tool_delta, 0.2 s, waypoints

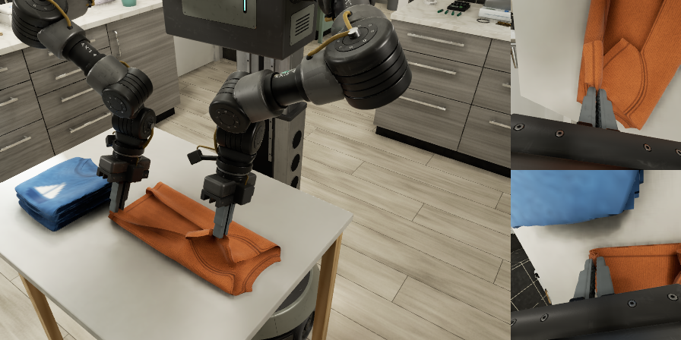R -320 665 791, -26 91 -33, 55 42 72, 5. L -69 614 656, -20 94 -27, 57 34 75, 4. Base. Camera 702, 0 58 82, 100 0 0

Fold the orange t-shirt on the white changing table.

R501518504518500500502 L501559526514500500497 B500500500
